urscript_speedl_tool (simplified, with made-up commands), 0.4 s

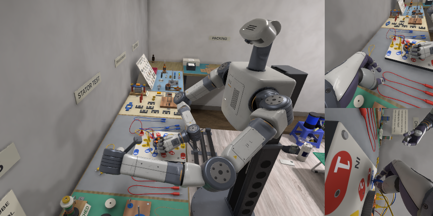R -2 698 790, -72 58 38, -56 -17 -81, 0, tips 15 42 124, 15 63 125, 7 45 63, -11 43 56, -22 42 51. L -112 587 571, 41 87 29, 58 0 -82, 8, tips 15 -30 125, 15 -63 125, 6 -43 74, -10 -40 66, -22 -39 60. Base. Camera 744, 2 48 88, 100 -3 0

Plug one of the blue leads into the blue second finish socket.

right: speedl(in_tool([-0.006, 0.004, -0.004, 0.03, 0.02, -0.04]), a=5)
right: rq_move(253)
right: set_thumb([-0.008, -0.044, 0.016])
right: set_index([-0.006, 0.043, 0.015])
right: set_middle([0.000, 0.000, 0.000])
right: set_ring([0.000, 0.000, 0.000])
right: set_little([0.000, 0.000, 0.000])
left: speedl(in_tool([0.000, 0.000, 0.000, 0.00, 0.00, 0.00]), a=5)
left: rq_move(233)
left: set_thumb([0.000, 0.000, 0.000])
left: set_index([0.000, 0.000, 0.000])
left: set_middle([0.000, 0.000, 0.000])
left: set_ring([0.000, 0.000, 0.000])
left: set_little([0.000, 0.000, 0.000])
set_base([0.000, 0.000, 0.000])
